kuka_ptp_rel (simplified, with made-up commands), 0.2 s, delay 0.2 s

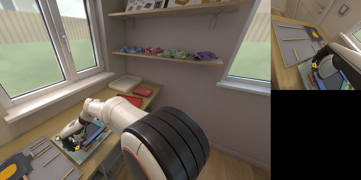R joints 4 -8 127 28 54 -94, 495 92 881, -1 0 -100, 64 77 -1, 16, tips 20 47 176, 34 85 178, 9 84 178, -15 61 79, -32 60 72. Torso joints 359. Base. Camera 7 95 1452, 64 -59 -49, -68 -73 0

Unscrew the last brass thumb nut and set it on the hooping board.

PTP_REL {A1 -3.01, A2 -1.36, A3 2.92, A4 -2.00, A5 -8.03, A6 13.47}
GRIP(0.8)
